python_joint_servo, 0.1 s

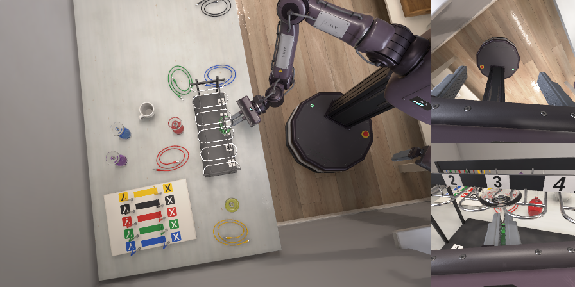R joints -21 91 -44 111 64 -42 -103, 445 -545 135, 83 -51 -21, -52 -85 0, 6. L joints 169 2 -125 96 -45 75 -170, 375 -30 475, 0 0 -100, 0 -100 0, 110. Torso joints 742. Base. Camera 682 -464 1220, -14 -8 -99, -50 87 0
right.servo_j([-0.366, 1.593, -0.770, 1.930, 1.112, -0.740, -1.797])
right.gripper.move(0.006)
left.servo_j([2.950, 0.037, -2.185, 1.671, -0.781, 1.317, -2.962])
left.gripper.move(0.110)
torso.move(0.742)
base.move(0.000, 0.000, 0.000)

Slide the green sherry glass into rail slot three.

right.servo_j([-0.300, 1.480, -0.712, 1.904, 1.082, -0.866, -1.893])
right.gripper.move(0.000)
